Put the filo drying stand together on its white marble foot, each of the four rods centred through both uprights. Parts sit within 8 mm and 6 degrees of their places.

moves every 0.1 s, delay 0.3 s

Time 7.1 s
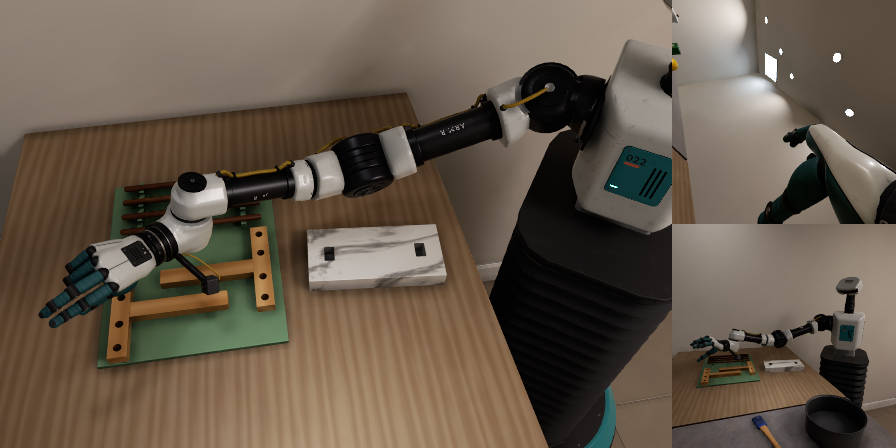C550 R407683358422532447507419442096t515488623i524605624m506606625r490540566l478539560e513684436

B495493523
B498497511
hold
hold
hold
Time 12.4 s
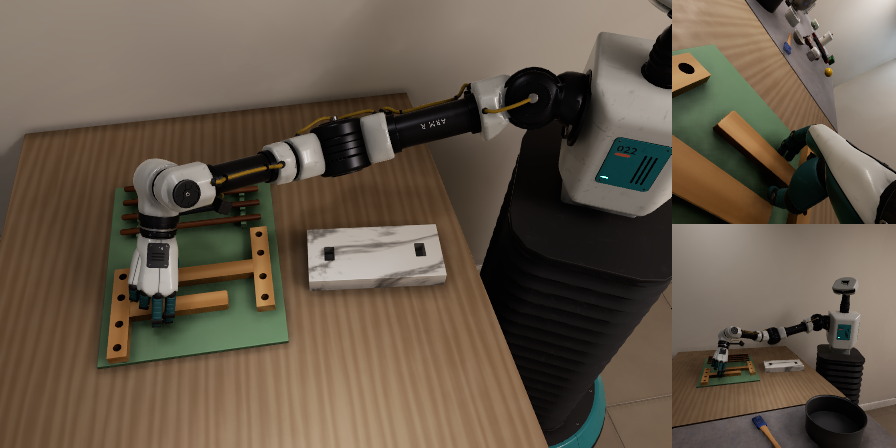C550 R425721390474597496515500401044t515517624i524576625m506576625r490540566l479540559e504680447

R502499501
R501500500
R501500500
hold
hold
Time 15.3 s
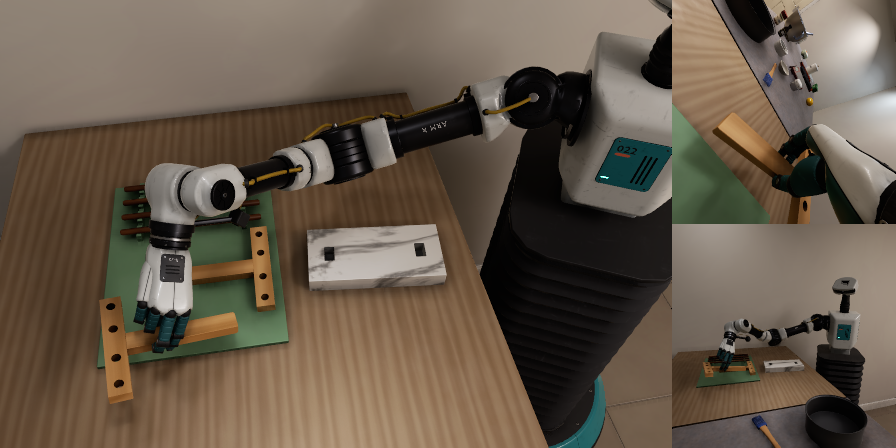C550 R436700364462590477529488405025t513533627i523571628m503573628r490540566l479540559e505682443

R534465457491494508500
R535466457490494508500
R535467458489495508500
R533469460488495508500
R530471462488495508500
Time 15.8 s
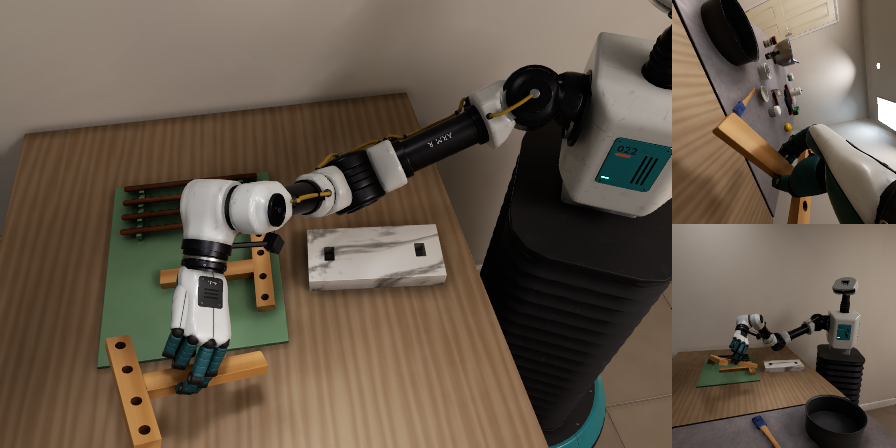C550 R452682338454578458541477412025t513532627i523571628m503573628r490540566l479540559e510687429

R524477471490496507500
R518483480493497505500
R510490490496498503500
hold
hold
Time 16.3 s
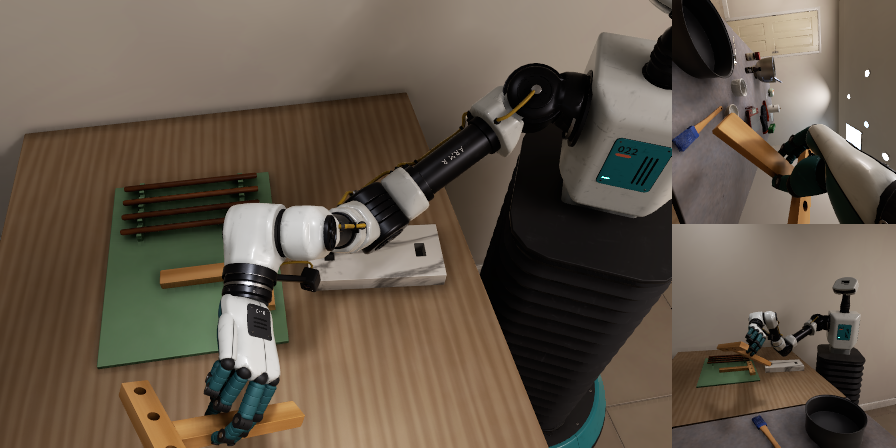C550 R468666316449561440553467422025t513533627i523571628m503573628r490540566l479540559e518690413

hold
hold
hold
R501498501
hold
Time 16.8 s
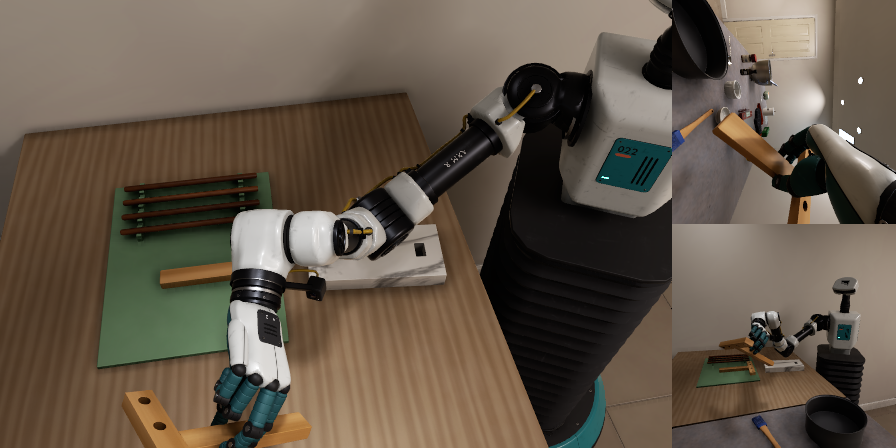C550 R470664314448558437555466424025t513532627i523571628m503573628r490540566l479540559e519691411

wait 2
B499502498
B495506491
B489513482
B484521472
B479528463
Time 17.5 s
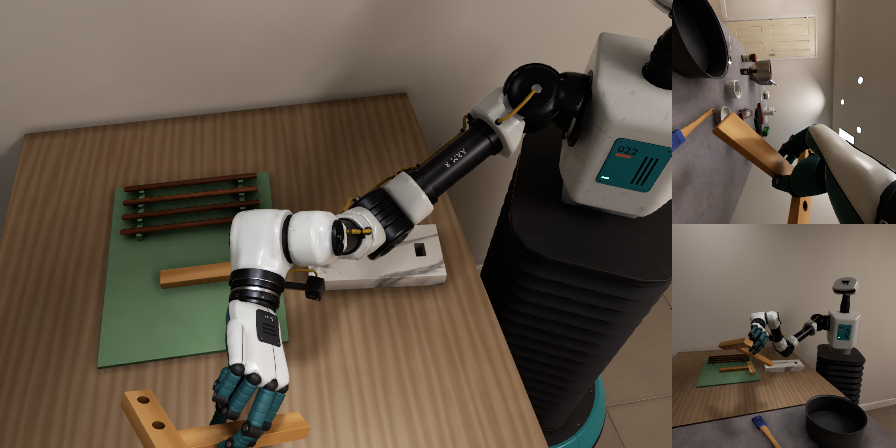C550 R469665314448558437554466423025t513533627i523571628m503573628r490540566l479540559e520691411

R504496501 B474534455
B471538449
B468543443
B466547438
B464550435
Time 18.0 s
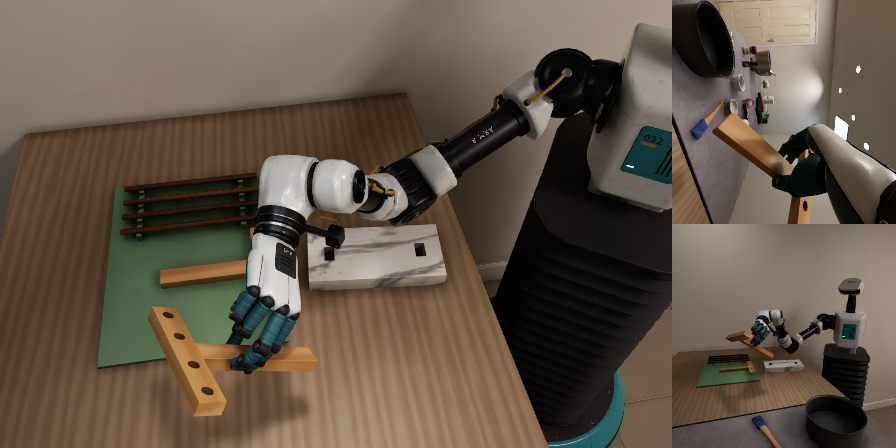C550 R471664343440558445544466417025t513532627i523571628m503573628r490540566l479540559e532691429

B463550434
B463550434
B465549436
B466546439
B469543443
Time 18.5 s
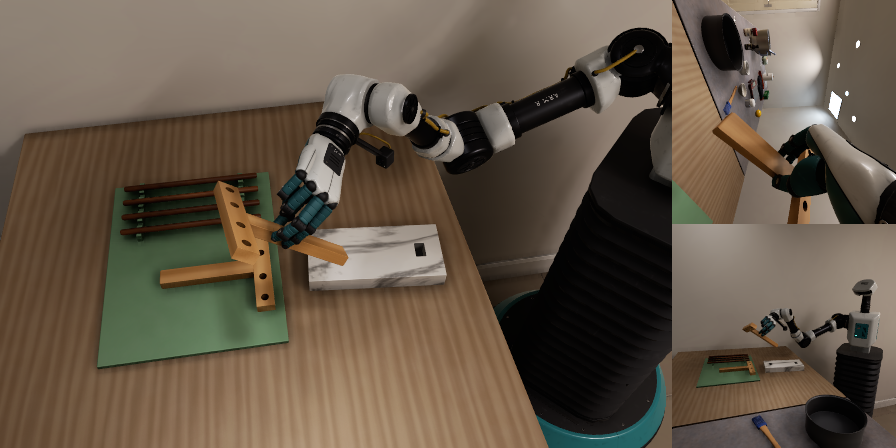C550 R484664392428558461523466409025t513532627i523571628m503573628r490540566l479540559e562690460

B472539449
B475533456
B479527464
B484520472
B490513482
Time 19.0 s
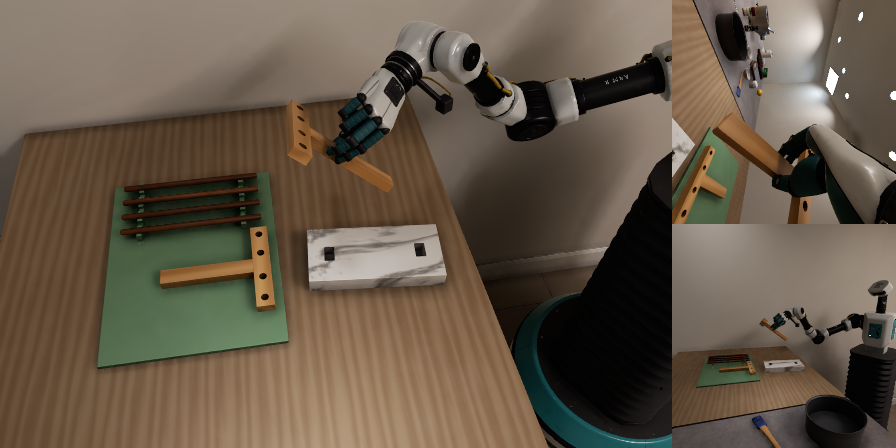C550 R504664431422558477502466406025t513532627i523571628m503573628r490540566l479540559e597690482

B495506492
hold
hold
hold
hold
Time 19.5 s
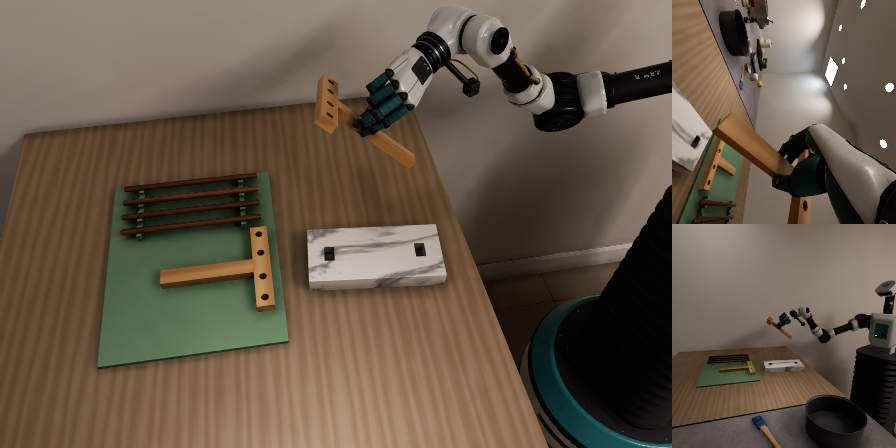C550 R513664445420558483495466406025t513532627i523571628m503573628r490540566l479540559e612690489

hold
hold
hold
hold
hold
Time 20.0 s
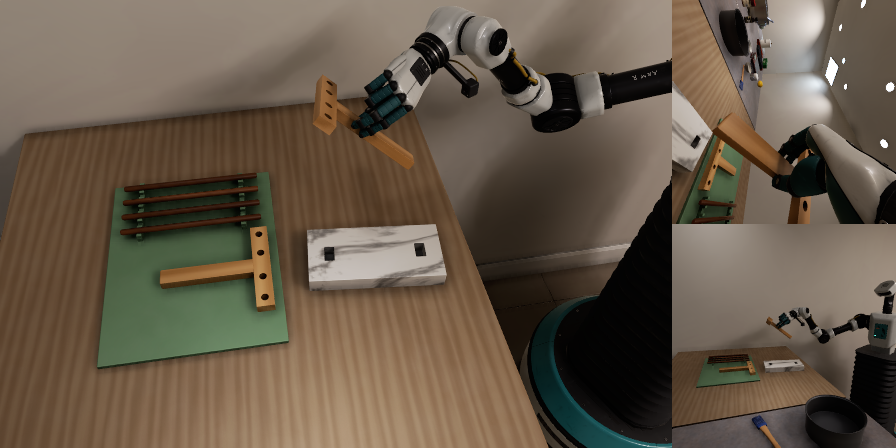C550 R513664444420558483495466406025t513532627i523571628m503573628r490540566l479540559e612690489

hold
R508502494502500506500
R514508487505500512500
R521515480507500519500
R527519476508500524500
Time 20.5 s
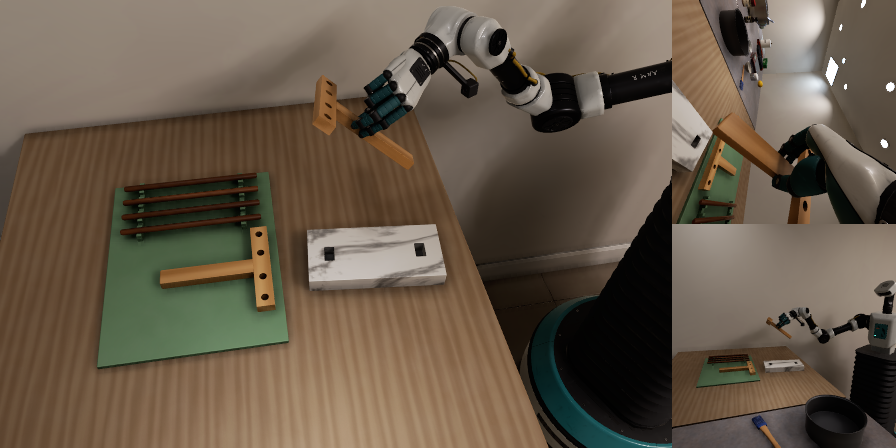C550 R513664444420558483495466406025t513532627i523571628m503573628r490540566l479540559e612690489

R532523473509501527500
R534524473509501530500
R537526472510501531500
R538525474509502530500
R535523477508503527500
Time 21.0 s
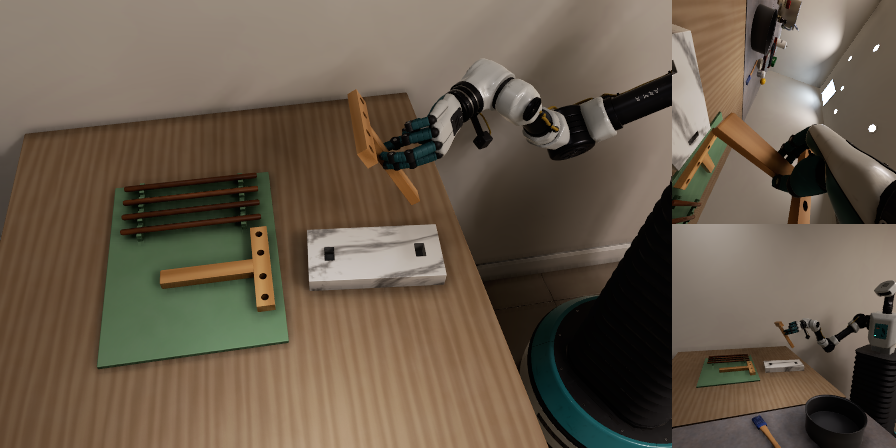C550 R525673433403523490506481402025t513533627i523571628m503573628r490540566l479540559e625710488

R530522482507504522500
R519520489504503514500
R508517495
R502510499
R501503500
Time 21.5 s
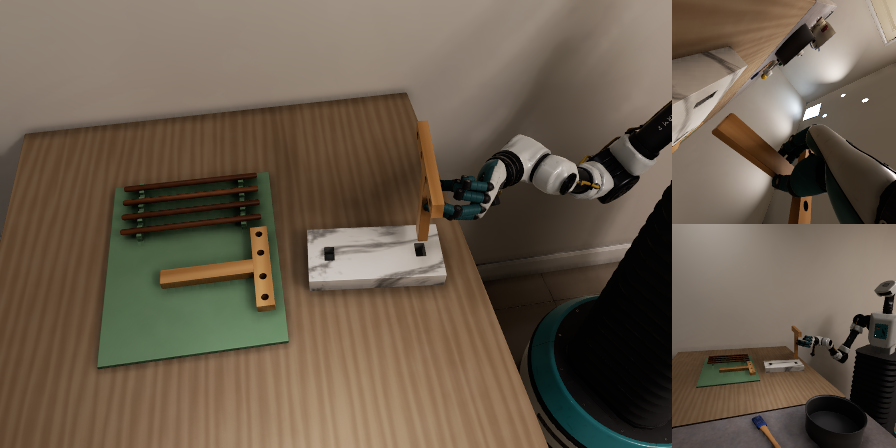C550 R543686421403477495505499400025t513533627i523571628m503573628r490540566l479540559e651731477

hold
hold
R502499499499499501500
R501501499497498501500
R500503500495497501500
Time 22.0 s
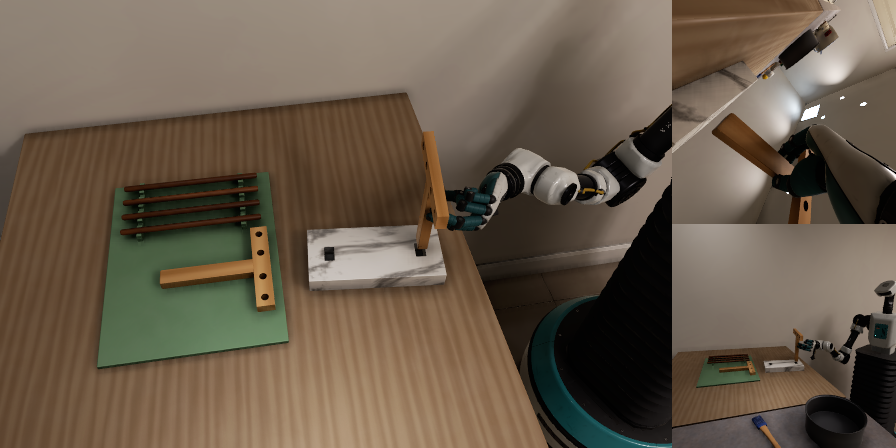C550 R543690420403474495505499400025t513533627i523571628m503573628r490540566l479540559e655733477

R500503500
R501503500
R502503500
R502504499
R502504499
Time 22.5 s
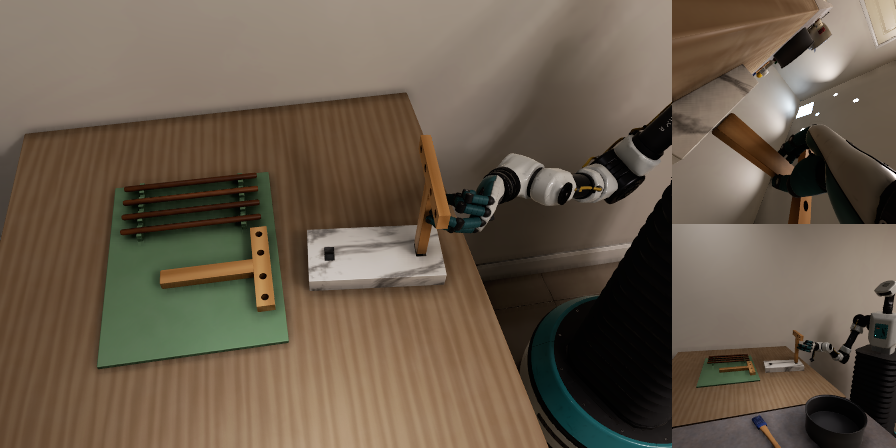C550 R543692420404473494508495400025t513533627i523571628m503573628r490540566l479540559e655733479

R501504500
R501503500
R501503500
R502503500
R502503500
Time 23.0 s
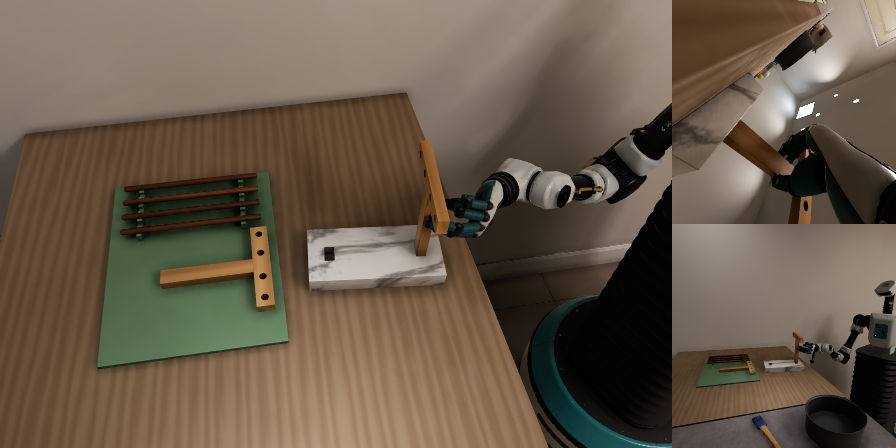C550 R543695420404473494508495400025t513533627i523571628m503573628r490540566l479540559e656733479

R502503499
R501504499
R501504500
R501502500
hold
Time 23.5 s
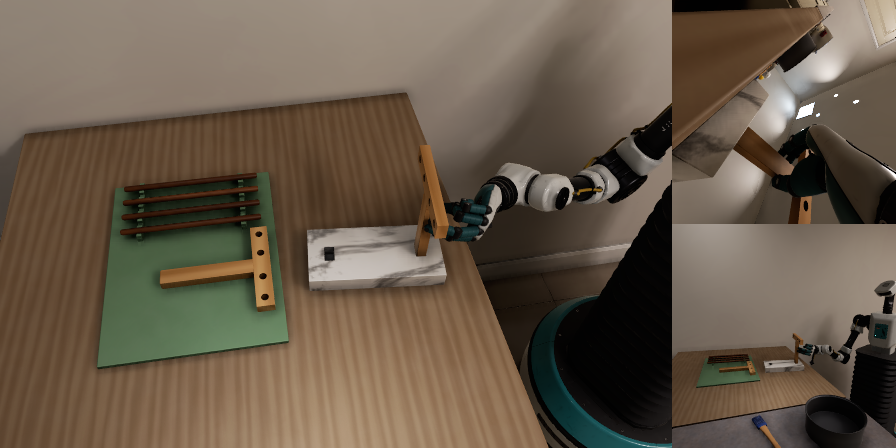C550 R543698420404473494508495400025t513533627i523571628m503573628r490540566l479540559e657734480

hold
R502500500t499509498i500492499m501491498
R502500499t500503500i500498500m500497500
R502500497t500499500i500502500m500501500
R503500496t501498500i499504500m500504500
R512501497t501496499i499505499m500506499
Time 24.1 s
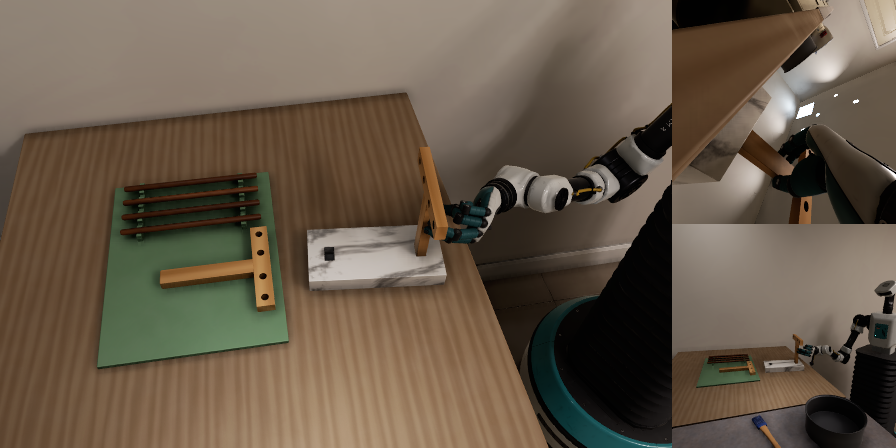C550 R543699420404473494508494400025t512532627i523571628m502573628r490540566l479540559e657734480

R521501501t503484497i500511498m501514497
R523490508498498502500t502483497i501505498m503508498
R521475514497496504500t502490498i501501498m503501498
R516458515499496501500t500498499i501496499m502492499
R511446515501498496500t500503500m501493499
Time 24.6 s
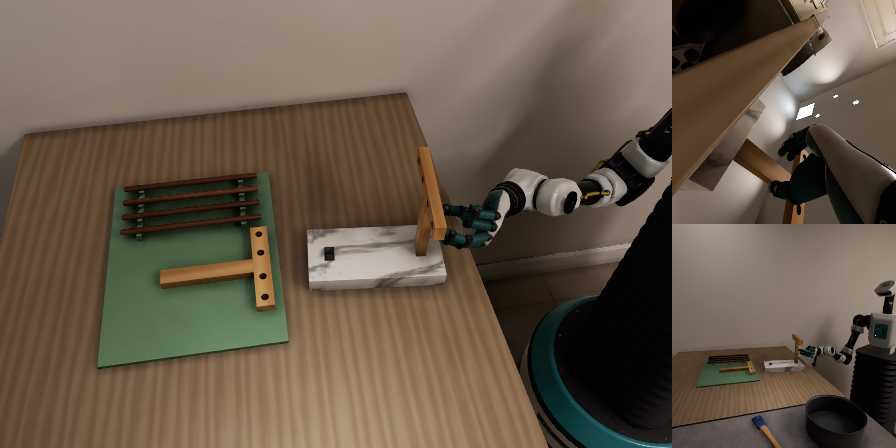C550 R549700420404473493509494401045t514521626i522580627m503583627r490540566l479540559e661735480

R503442519501502492500
R492445524501505489500
R476456526503505487500
R462465528506503488500
R456479531507502490500
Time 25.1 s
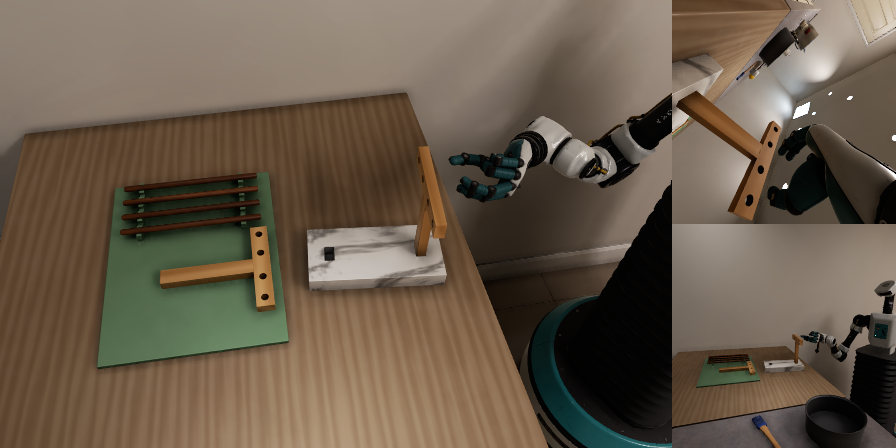C550 R554676429403479491511493401045t515517624i523577625m506577625r490540566l479540559e655732490

R455487535507502491500
R460496540506505491500
R465502543505509491500
R466510543505511490500
R464515540506511490500
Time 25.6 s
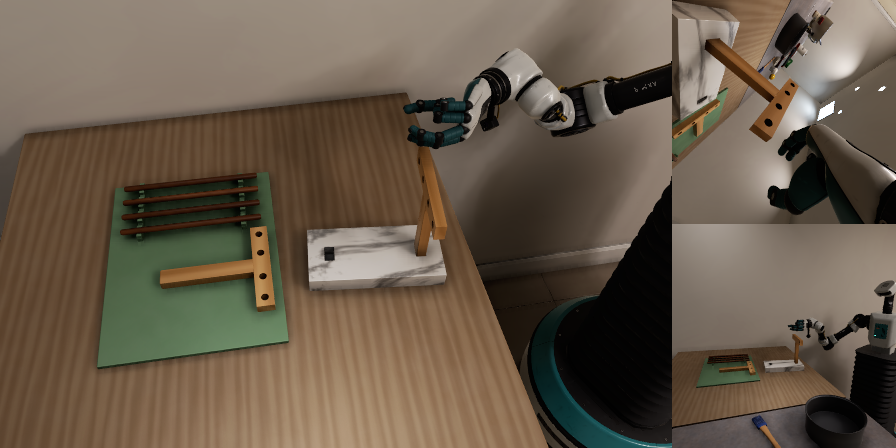C550 R532664447400500496504503400045t515517624i523577625m506577625r490540566l479540559e631711507

R464514536506507492500
R466511531505502493500
R474507526504501494500
R484503519503501495500
R494501510
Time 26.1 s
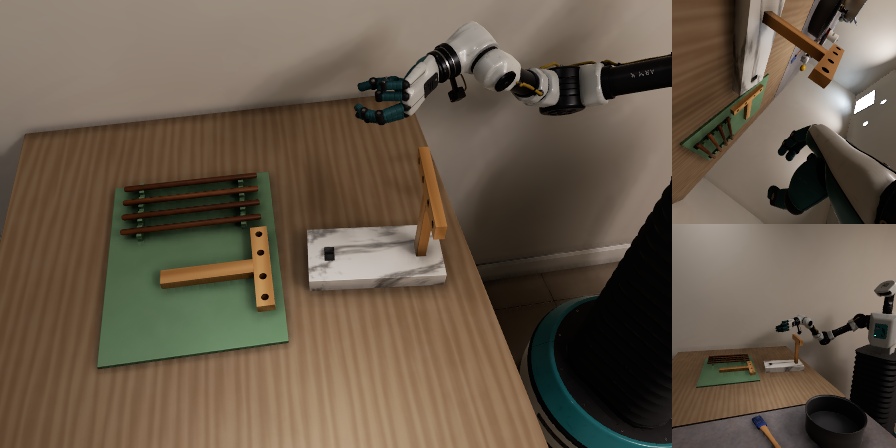C550 R512672470402516512490513401045t515517624i523577625m506577625r490540566l479540559e625700511

hold
hold
hold
hold
B502495504
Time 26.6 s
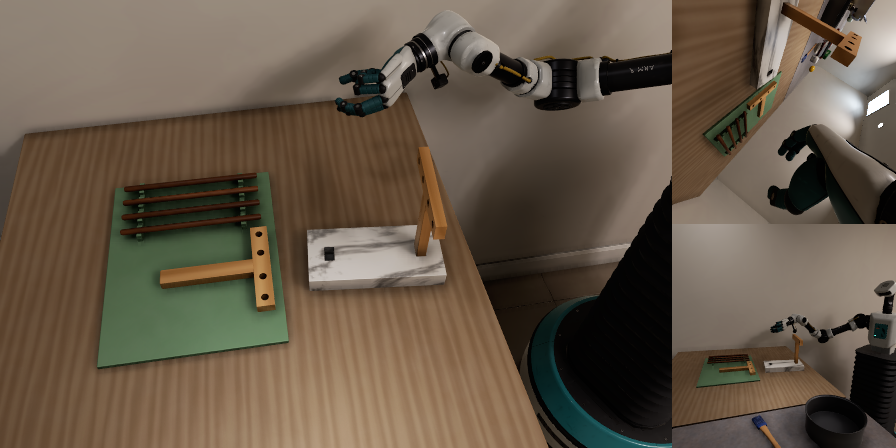C550 R505674477403522513490517402045t515517624i523577625m506577625r490540566l479540559e621695510

B505487512
B509478521
B513470529
B516462536
B520455543
B523449548
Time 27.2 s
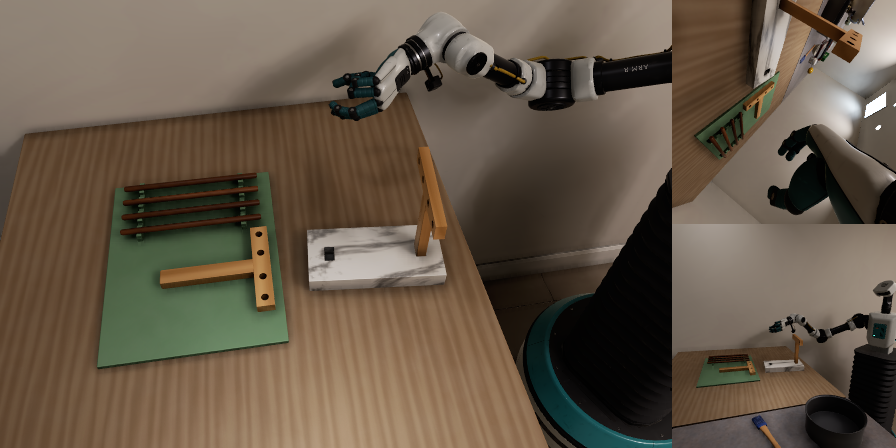C550 R501674472403521510494517402045t515517624i523577625m506577625r490540566l479540559e614695510

B525445552
B526442556
B528439559
B528438560
B528439559
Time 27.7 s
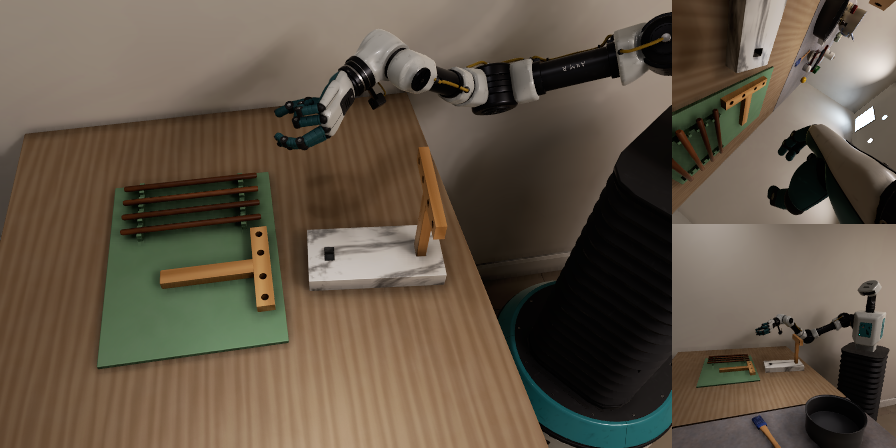C550 R474674450403522494510517402045t515517624i523577625m506577625r490540566l479540559e581695505

B527441556
B526443554
B523449550
B520454545
B517460539
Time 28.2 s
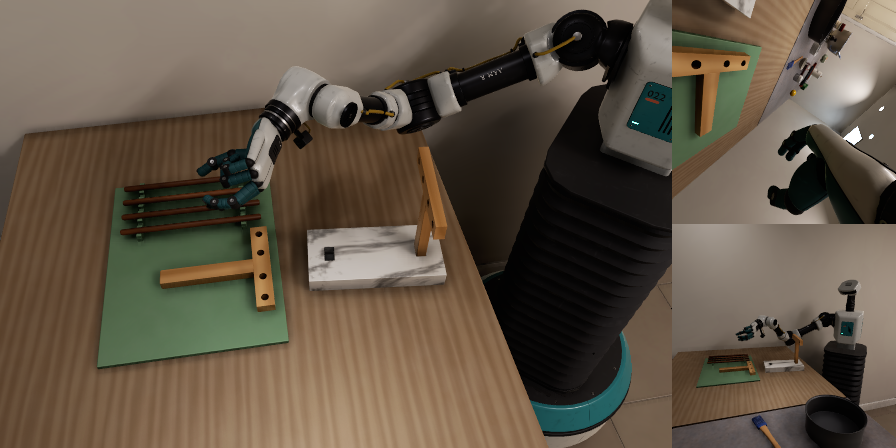C550 R447674413406521472532517407045t515517624i523577625m506577625r490540566l479540559e539695491

B514468530
B511475523
B506484515
B502493506
hold
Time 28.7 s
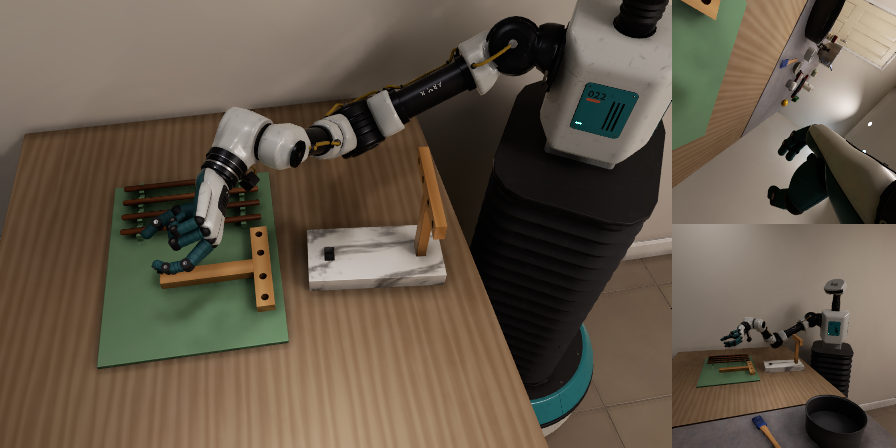C550 R433675383412522458546517413045t515517624i523577625m506577625r490540566l479540559e511696475

hold
hold
hold
hold
hold
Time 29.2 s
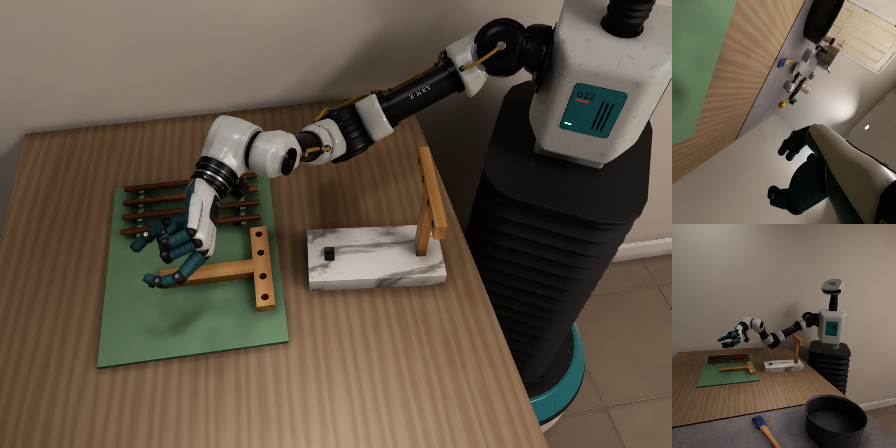C550 R432674378413521455549517414045t515517624i523577625m506577625r490540566l479540559e507695472

R502497501
hold
hold
hold
R505503506501501495500
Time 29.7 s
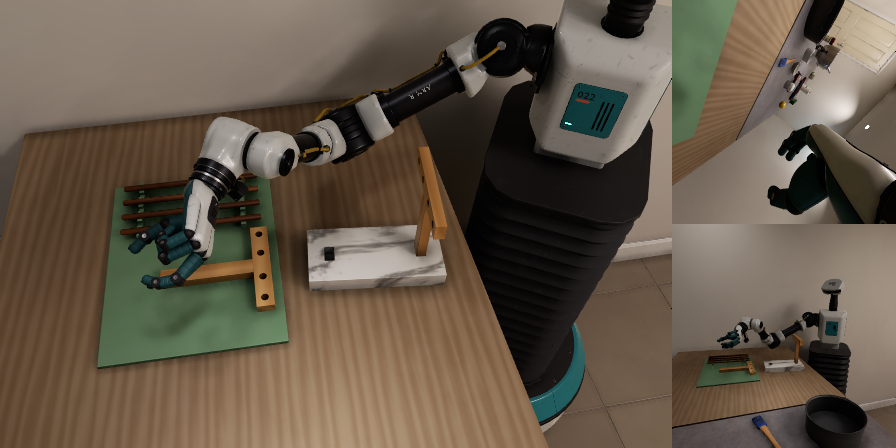C550 R431674378413522455549517414045t515517624i523577625m506577625r490540566l479540559e507695472

R509509513502503488500
R513515520503505482500
R516520524504507478500
R518523526505509475500
R519524527506509472500
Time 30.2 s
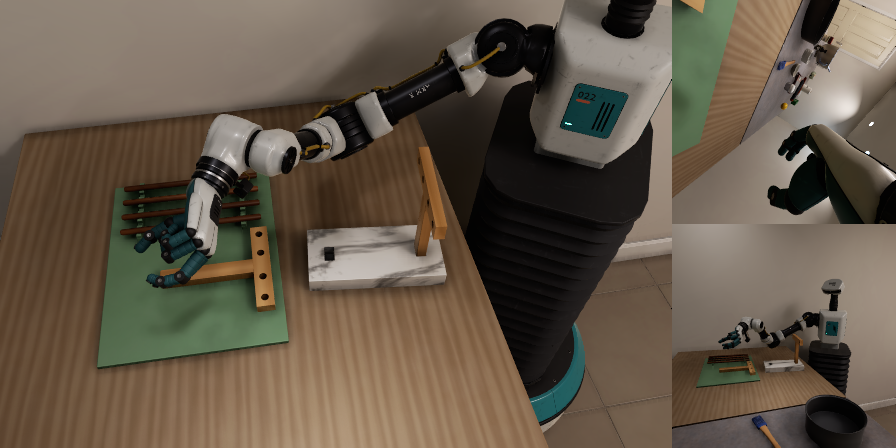C550 R433677381414529457548514413045t515517624i523577625m506577625r490540566l479540559e506695475

R520525528506510471500
R520526528506511471500
R520527528506511472500
R520527528506511473500
R519525524506511475500
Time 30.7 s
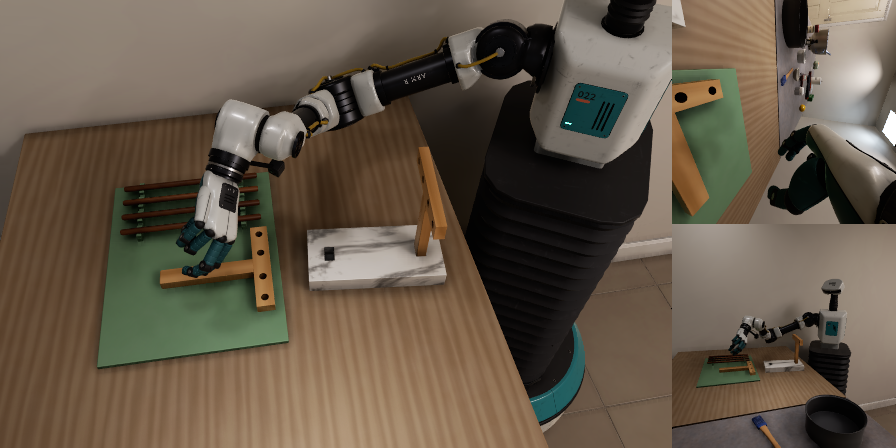C550 R443692395433569474537502407045t515517624i523577625m506577625r490540566l479540559e502689491

R516521518506509479500
R510519511504506487500
R505517506502503494500
R503510503
hold
